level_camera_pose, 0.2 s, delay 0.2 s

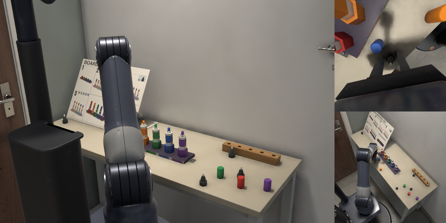R -211 677 1322, 0 100 -1, 29 -1 -96, 39. Base. Camera 693, -1 37 93, 100 3 0
R447669581500600499529499404039 B500500500

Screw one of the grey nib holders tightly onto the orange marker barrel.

R447669581499600499529499404000
